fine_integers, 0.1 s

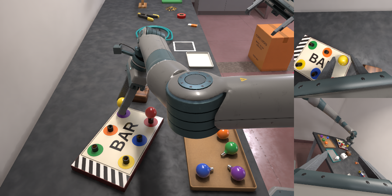R 603 -106 253, 0 97 -26, 91 11 41, 128. L 708 518 66, 20 37 -91, 88 -48 0, 62. Camera 151 827 603, 62 -47 -63, -61 -79 -1
60278,-10623,25346,-11206,-17471,-13460,12800,70849,51753,6601,-24713,-14673,-5407,6155

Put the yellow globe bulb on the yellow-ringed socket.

60298,-10617,25336,-11210,-17482,-13474,12800,70953,51590,6577,-28177,-7911,-7091,6154
